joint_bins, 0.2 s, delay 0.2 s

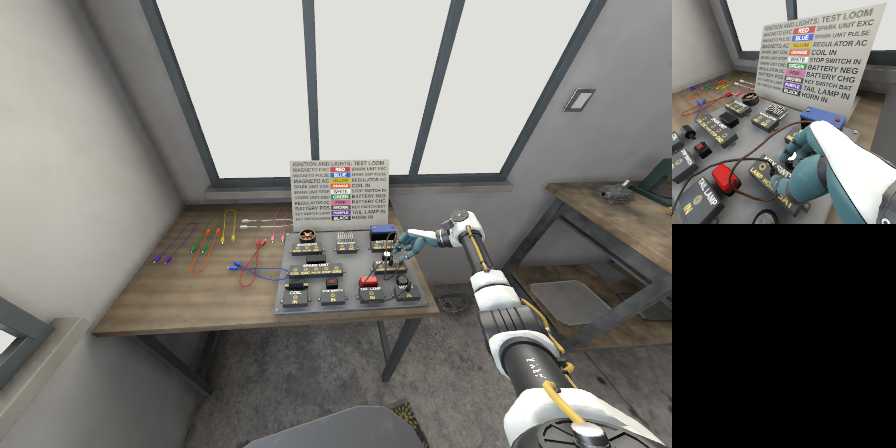R joints 34 39 61 85 -80 -14, 543 -362 90, -13 68 -72, 98 19 0, 10, tips 15 29 125, 16 65 126, 6 43 74, -10 40 66, -22 39 60. Torso joints 372. Base. Camera 93 -10 666, 74 -20 -64, -25 -97 1

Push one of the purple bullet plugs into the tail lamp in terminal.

118 140 147 144 129 128 25 128 128 128 128 128 128 128 128 128 128 128 128 128 128 128 128 128 128 128
